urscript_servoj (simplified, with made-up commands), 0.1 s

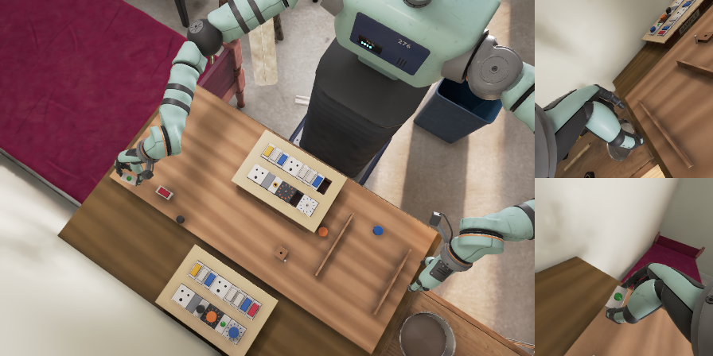R joints 63 48 -46 63 50 -88 146, 699 -399 87, 52 8 -85, 16 -99 0, 26, tips 13 12 104, 13 64 105, 5 37 57. L joints 69 92 -63 114 88 -64 65, 512 350 170, 0 0 -100, -100 1 0, 36, tips 13 -6 104, 13 -73 105, 5 -37 63. Torso joints 255. Base. Camera 708 57 1107, -20 -13 -97, -55 83 0
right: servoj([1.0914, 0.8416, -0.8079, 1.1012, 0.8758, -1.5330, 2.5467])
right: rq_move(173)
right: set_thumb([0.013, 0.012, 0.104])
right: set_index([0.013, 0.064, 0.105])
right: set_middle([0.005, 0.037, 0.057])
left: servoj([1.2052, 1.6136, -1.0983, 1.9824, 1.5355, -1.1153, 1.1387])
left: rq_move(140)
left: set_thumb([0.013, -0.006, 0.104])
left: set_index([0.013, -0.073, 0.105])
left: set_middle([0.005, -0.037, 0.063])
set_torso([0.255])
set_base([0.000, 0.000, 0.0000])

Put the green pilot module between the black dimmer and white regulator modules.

right: servoj([1.0882, 0.9161, -0.8051, 1.2939, 0.9643, -1.6155, 2.5539])
right: rq_move(221)
right: set_thumb([0.014, 0.025, 0.102])
right: set_index([0.014, 0.051, 0.103])
right: set_middle([0.005, 0.037, 0.054])
left: servoj([1.2083, 1.6159, -1.0967, 1.9836, 1.5397, -1.1182, 1.1383])
left: set_middle([0.005, -0.036, 0.063])
set_torso([0.254])
set_base([0.000, 0.000, 0.0001])
